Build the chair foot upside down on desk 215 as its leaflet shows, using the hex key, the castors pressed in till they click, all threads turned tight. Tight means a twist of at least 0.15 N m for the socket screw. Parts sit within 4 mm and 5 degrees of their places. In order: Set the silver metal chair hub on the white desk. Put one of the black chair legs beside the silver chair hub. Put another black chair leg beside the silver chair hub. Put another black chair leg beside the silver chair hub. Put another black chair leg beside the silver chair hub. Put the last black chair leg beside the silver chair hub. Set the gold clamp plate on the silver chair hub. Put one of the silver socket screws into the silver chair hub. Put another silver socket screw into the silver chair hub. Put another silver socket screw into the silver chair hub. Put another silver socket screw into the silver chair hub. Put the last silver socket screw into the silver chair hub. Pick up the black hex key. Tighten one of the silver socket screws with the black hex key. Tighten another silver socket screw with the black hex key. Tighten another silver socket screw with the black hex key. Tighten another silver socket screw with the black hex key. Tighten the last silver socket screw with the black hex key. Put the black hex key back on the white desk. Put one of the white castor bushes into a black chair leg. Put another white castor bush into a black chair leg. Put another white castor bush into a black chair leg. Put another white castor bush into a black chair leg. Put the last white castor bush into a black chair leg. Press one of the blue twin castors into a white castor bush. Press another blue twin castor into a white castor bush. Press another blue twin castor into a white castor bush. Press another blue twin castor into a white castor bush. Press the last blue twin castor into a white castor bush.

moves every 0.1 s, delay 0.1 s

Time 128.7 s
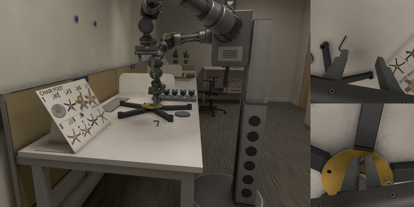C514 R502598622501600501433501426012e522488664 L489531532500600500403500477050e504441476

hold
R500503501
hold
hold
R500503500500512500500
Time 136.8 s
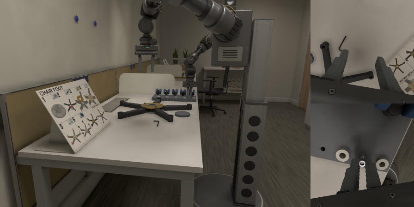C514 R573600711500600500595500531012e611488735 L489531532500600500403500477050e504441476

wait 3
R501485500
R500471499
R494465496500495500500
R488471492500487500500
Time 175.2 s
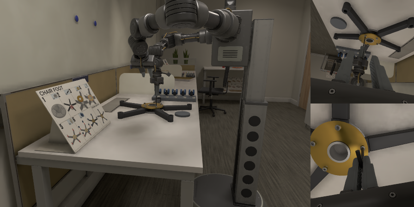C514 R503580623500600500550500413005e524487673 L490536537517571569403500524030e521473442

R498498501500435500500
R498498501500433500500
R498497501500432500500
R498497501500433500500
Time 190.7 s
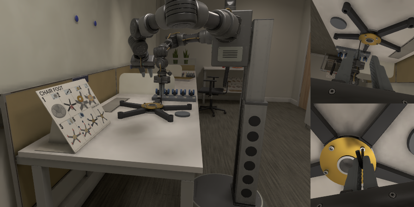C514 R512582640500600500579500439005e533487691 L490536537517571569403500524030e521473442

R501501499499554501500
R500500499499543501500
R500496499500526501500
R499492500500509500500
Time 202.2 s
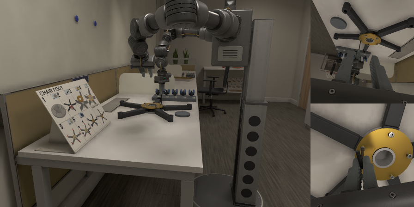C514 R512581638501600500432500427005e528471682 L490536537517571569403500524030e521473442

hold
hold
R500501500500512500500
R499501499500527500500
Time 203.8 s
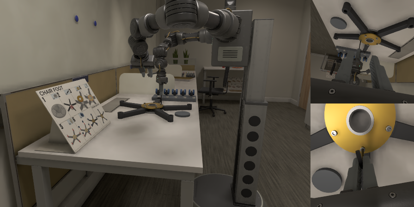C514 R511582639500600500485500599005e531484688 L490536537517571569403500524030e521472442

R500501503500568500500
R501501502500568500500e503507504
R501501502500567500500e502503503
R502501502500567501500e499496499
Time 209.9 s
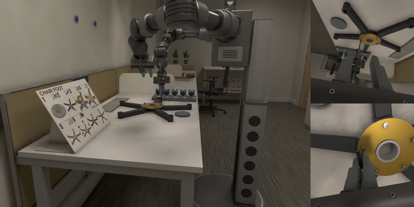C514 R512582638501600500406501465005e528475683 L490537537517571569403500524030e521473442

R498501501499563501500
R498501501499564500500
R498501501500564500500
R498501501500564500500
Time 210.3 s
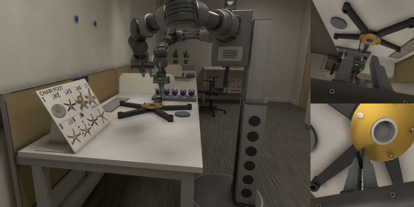C514 R511582638500600499410500544005e530479686 L490536537517571569403500524030e521473442

R498501502500564501500e503510505
R499501502500564501500
R499501502500564501500
R499501502500564500500
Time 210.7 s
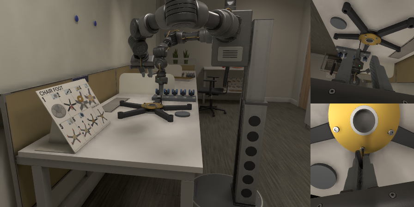C514 R511582639500600500471500596005e531483688 L490536537517571569403500524030e521473442

R500501503500564500500
R500501503500564501500e504510505
R501501502500564501500
R501501502500564501500e501502501
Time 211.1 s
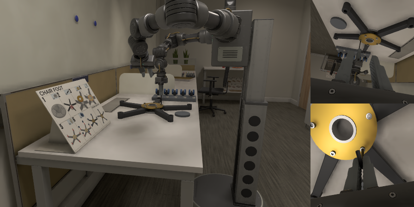C514 R511582640500600500550500586005e532487689 L490536537517571569403500524030e521473442

R501501502500563500500e499497499
R502501501500563500500
R502501501500562500500e499500498
R502501500500563500500e499497499
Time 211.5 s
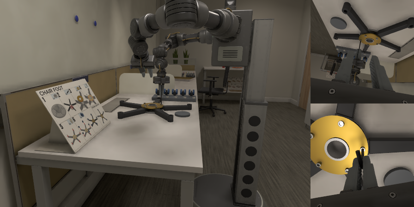C514 R511582640500600501598500522005e533487690 L490537537517571569403500524030e521473442

R502501500500563500500
R502501499500563500500e500505499
R502501499500563500500e499500498
R501501499500562500500
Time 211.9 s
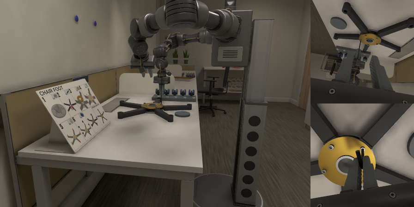C514 R512582640500600501582500443005e532488690 L490536537517571569403500524030e521473442

R501501499500555500500
R501501499500544500500
R500501500500527501500e501503501
R500501500
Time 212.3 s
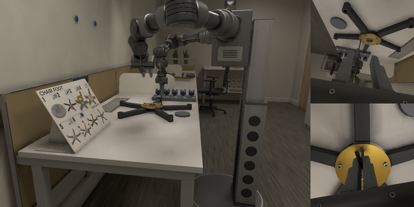C514 R512582639502600500526500404005e533489690 L490537537517571569403500524030e521473442

hold
hold
R500501501501493500500
R500500501501485501500
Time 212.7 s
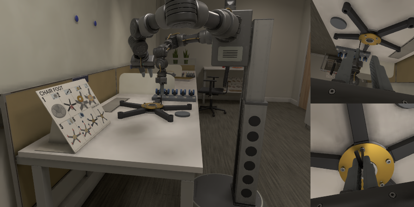C514 R512582639501600500517500401006e533488690 L490536537517571569403500524030e521472442

R500497501501486501500
R500493501500492500500
R499490501500491500500
R498491502500484500500
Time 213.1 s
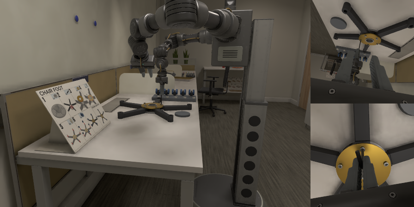C514 R512581639501600500531500405005e533487690 L490537537517571569403500524030e521473442

R496493503500470500500
R495495505500459499500e500488501
R494495506500452500500e500486501
R494496506500450500500e499487500 Le500499499
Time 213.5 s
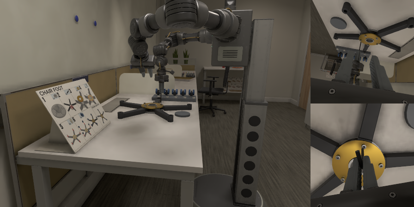C514 R511579640501600500561500421005e533484690 L490536537517571569403500524030e521472442

R494497505499449500500e499489500
R494497505500449500500e499490499
R494497505500449500500e499490499
R494498506500449500500e499489499
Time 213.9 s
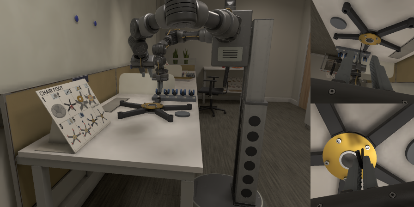C514 R509577643501600500597499475005e532479690 L490536537517571569403500524030e521472442

R494498506499449500500 Le500503499
R494498506499450500500
R494498506500449500500
R493498505500449500500
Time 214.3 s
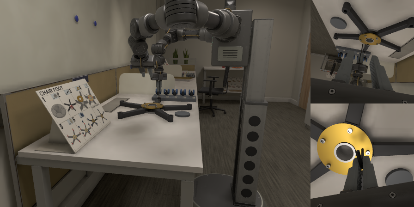C514 R507577645501600500592500540005e532475690 L490537537517571569403500524030e521473442

R494498505500449501500e499489497
R494498505499450501500e499487496
R494498506500449500500
R494498506500449500500
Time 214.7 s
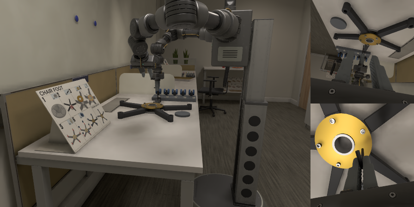C514 R504576647500600500548500588005e532472689 L490537537517571569403500524030e521473442

R494498506500449500500
R494498505500449500500e501498502
R494499505500450500500
R494499505499450500500e502502504
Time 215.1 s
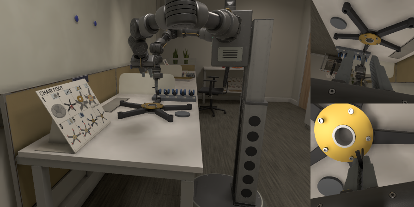C514 R502575649500600500484500599005e531468688 L490536537517571569403500524030e521473442

R494499506499449501500e502501503
R494499506500449501500e501497501
R494499506500450501500e501500502
R494498505500453500500e501500502
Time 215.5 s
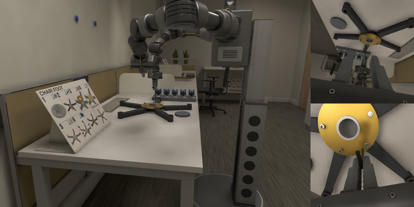C514 R499575651500600499426500568005e532468689 L490537537517571569403500524030e521473442

R496499503500468500500e501501502
R498499502500485500500
hold
hold
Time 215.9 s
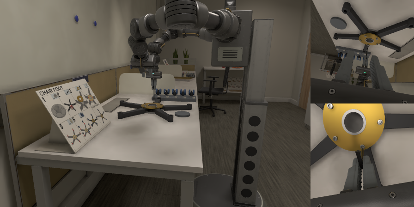C514 R498575652500600499404500529005e532469689 L490537537517571569403500524030e521473442

hold
R501509500500497500500
R502516500500495501500
R502517500500495501500
R500509500
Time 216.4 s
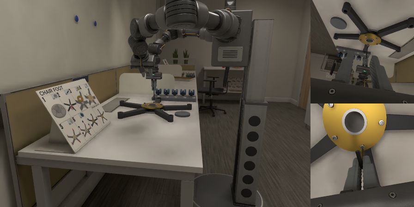C514 R498578652500600499403500526005e532470688 L490536537517571569403500524030e521473442

R500504500
R501503500
R501504500
R500505500
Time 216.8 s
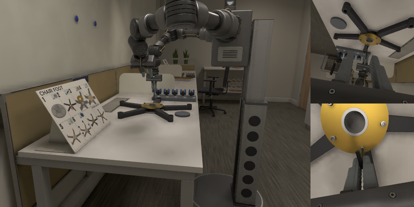C514 R498580652499600499403499524005e532472688 L490536537517571569403500524030e521473442

R500504500
hold
R500501500500500500500
hold
hold
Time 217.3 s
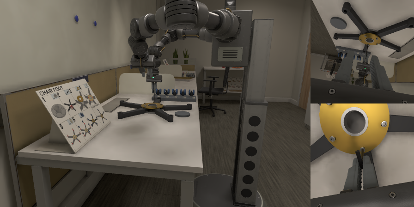C514 R498581652499600499403499524005e531473688 L490536537517571569403500524030e521473442

R500501500500511500500
R499501501500524500500
R499501501500541500500
R498501502499554500500
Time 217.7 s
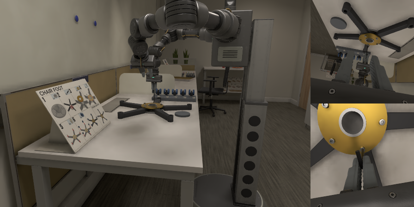C514 R498581652499600500407499536005e531474688 L490537537517571569403500524030e521473442

R499501502500561500500
R499501502500562500500
R499501502500563500500e502512504
R500501503500562500500
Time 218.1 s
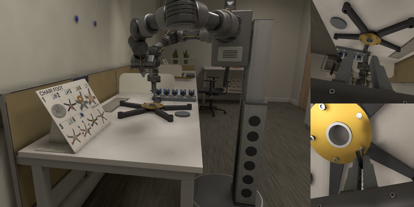C514 R497581653499600500455499589005e533479691 L490536537517571569403500524030e521473442

R500501503500563501500
R501501503500563501500
R501501503500563500500
R501501502500562500500e503511503
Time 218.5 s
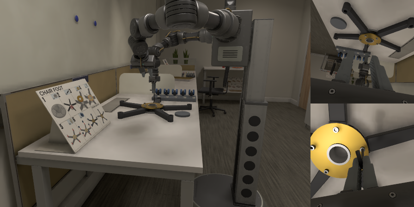C514 R498581654499600501533500594005e534484693 L490536537517571569403500524030e521473442

R501501502500562500500
R502501502500562500500e502508502
R502501501500563500500e501502501
R502501501500563500500
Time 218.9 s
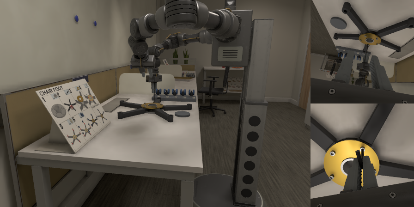C514 R498581654500600501591500541005e536488694 L490536537517571569403500524030e521473442

R502501501500562500500e500501500
R502501500500562500500e500501500
R502501500500562500500e500500500
R502501499500563500500e499499499
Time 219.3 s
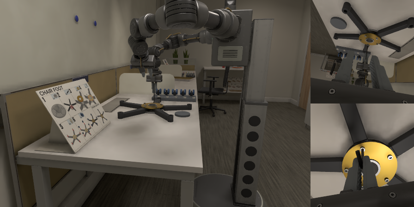C514 R499582654500600500593500462005e536488695 L490536537517571569403500524030e521473442

R502501499500562499500
R502501499500561499500e499500499
R501501499500553500500e499499499
R501500499500542500500
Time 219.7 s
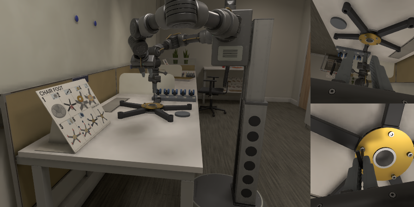C514 R499582654501600500537500407005e536488695 L490537537517571569403500524030e521473442

R501496499500525500500
R501493500500509500500
R501492501500490500500
R500495501500475500500
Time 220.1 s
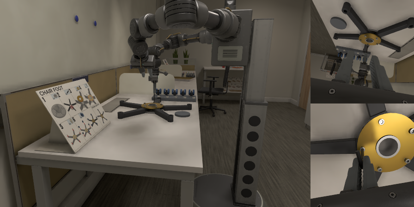C514 R499581653500600500499500400005e536488695 L490537537517571569403500524030e521473442

R499497501500457500500e496489497
R499498502500443500500
R499498502500434499500
R499497502500433500500
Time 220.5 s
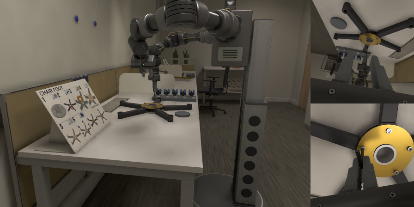C514 R499579654501600500545500411005e535484695 L490537537517571569403500524030e521473442

R498497501500433500500
R498497501501433500500
R498498500501432500500
R497498499500432500500e496486494
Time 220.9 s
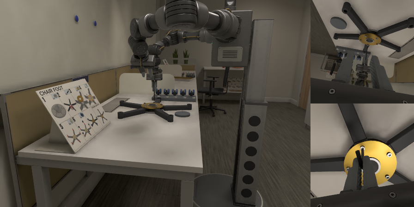C514 R499578655501600501597499478005e534480693 L490536537517571569403500524030e521473442

R498498499500432500500
R498497499500432500500e496482493
R499498499500432500500
R498498499500433500500
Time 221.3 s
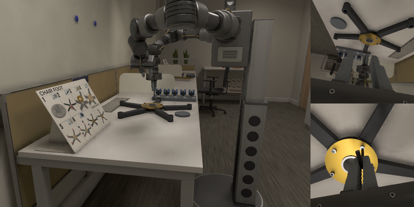C514 R498578654500600501579499561005e533474691 L490536537517571569403500524030e521473442

R499498498500433500500e498492495
R499497497500432500500
R501498498500432500500e501500502
R501497498500432500500
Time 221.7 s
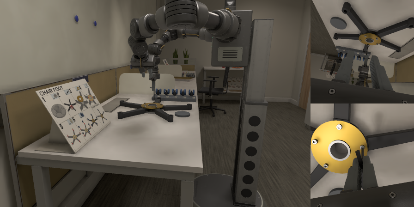C514 R497577653499600501504499600005e532470688 L490537537517571569403500524030e521473442

R502498498500433500500e502501504
R502498498500433500500
R502498498500432500500e501498501
R502497499500432500500e501499501
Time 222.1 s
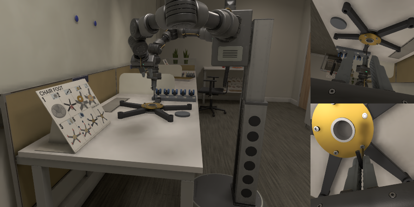C514 R498576653499600500425499566005e532470689 L490537537517571569403500524030e521473442

R503498500500433499500
R503498501500435499500
R502498501500443500500
R501499500500454500500
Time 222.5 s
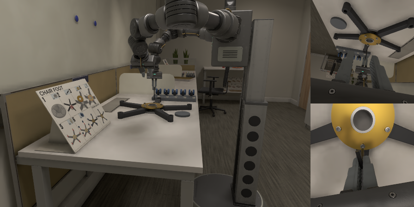C514 R499575652500600499401500485005e532468689 L490536537517571569403500524030e521473442

R501499500500472500500
R501499500500488500500
hold
hold
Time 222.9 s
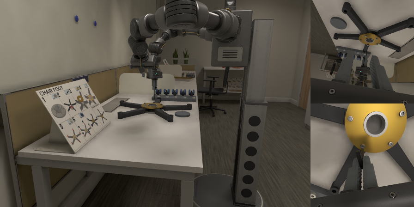C514 R499575652500600499416500445005e532465687 L490537537517571569403500524030e521473442

hold
R499508500
R499516500
R499517500500501500500
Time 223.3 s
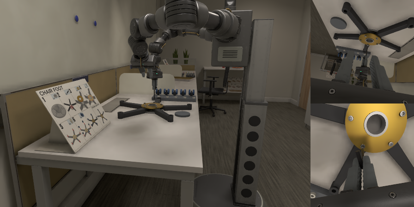C514 R499576653500600499416499445005e532466687 L490536537517571569403500524030e521473442

R500510500
R500504500
R501502500
R500503500
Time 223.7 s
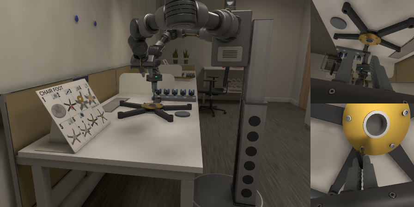C514 R499580653500600499416499446005e531470687 L490537537517571569403500524030e521473442

R500505500
R500505500
hold
hold
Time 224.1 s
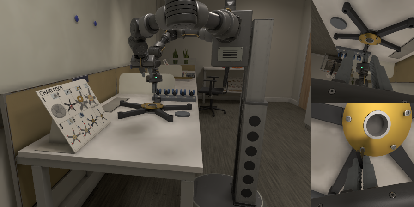C514 R499582652500600499416500446005e531471686 L490536537517571569403500524030e521473442

R500501500500512500500
R499501500500526500500
R498501500500545500500
R498501500500557500500
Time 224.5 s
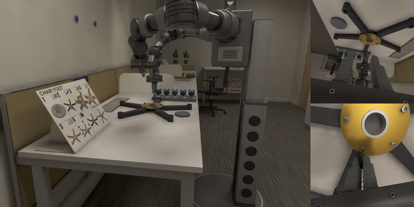C514 R499582652500600499409500458005e531471687 L490537537517571569403500524030e521473442

R498501501500565500500
R497501501500567501500
R498501502500567501500
R498501502500568501500
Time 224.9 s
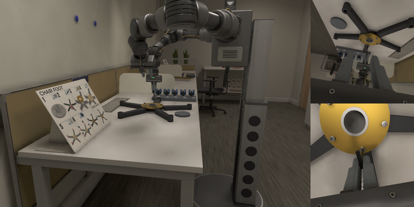C514 R498582652500600500406500534005e532477690 L490537537517571569403500524030e521473442

R498501502500568501500
R498501503500568500500
R499501503500568500500e502512503
R499501503500568501500
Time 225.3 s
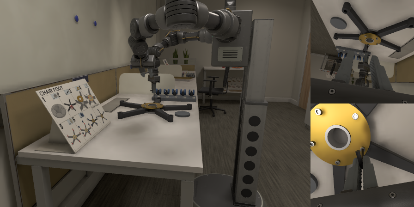C514 R497582653500600500465500594005e534483692 L490536537517571569403500524030e521473442

R500501503500568501500
R500501503500567501500
R501501503500568500500e503510503
R501501502501568500500e501503500
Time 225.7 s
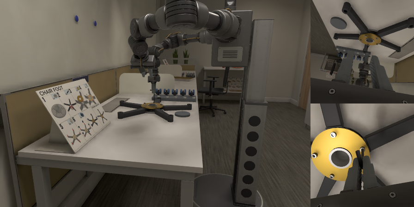C514 R498582654500600500549500587005e535487694 L490536537517571569403500524030e521473442

R502501502501568500500
R502501501501568500500e500498500
R502501501500568501500
R502501501500566500500e499495500
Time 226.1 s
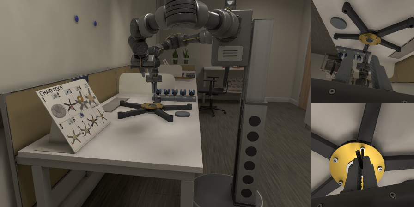C514 R498582654500600501599499516005e536489694 L490537537517571569403500524030e521473442

R502501500500567500500
R502501500500567500500e499497499
R502501499501567500500e500501499
R501501499500565500500
